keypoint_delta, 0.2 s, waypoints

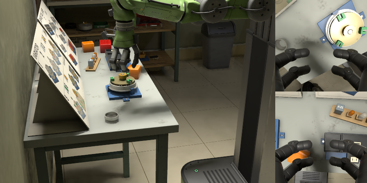R -84 478 1593, -33 94 -9, -26 0 96, 30, tips 18 -23 131, 18 23 131, -18 23 131, -18 -23 131. L -48 479 1278, 0 100 0, 40 0 92, 40, tips 18 28 130, 18 -28 131, -18 -28 131, -18 28 131. Base. Camera 605, 0 40 91, 100 1 0

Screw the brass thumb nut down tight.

done
